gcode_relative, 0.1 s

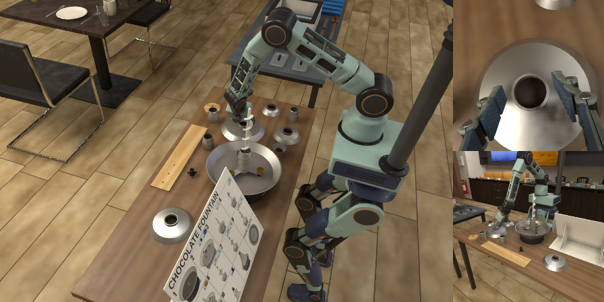R 492 -190 762, 1 -56 -83, -100 -2 0, 66. Base. Camera 166 1033 1777, 22 -69 -69, -94 -34 4

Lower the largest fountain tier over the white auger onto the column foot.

G91 G1 X0.0 Y0.0 Z0.0 A0.0 B0.0 C0.0 S26.0
